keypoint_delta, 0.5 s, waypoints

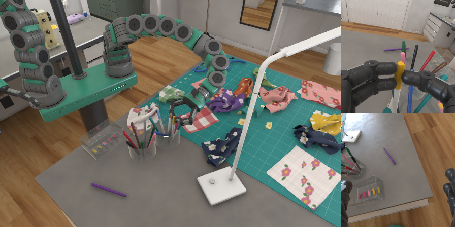R -529 544 589, 62 66 -43, -72 27 -64, 126, tips 0 -75 146, 12 74 147, -12 74 147. L 5 652 675, -72 29 -62, -68 -16 71, 5, tips 0 13 129, 12 -9 130, -12 -9 131. Camera 827, -1 67 74, 100 1 0

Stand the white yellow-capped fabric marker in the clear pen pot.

R500500500 L498546503503501497497500504t500497498i500502499m500503498
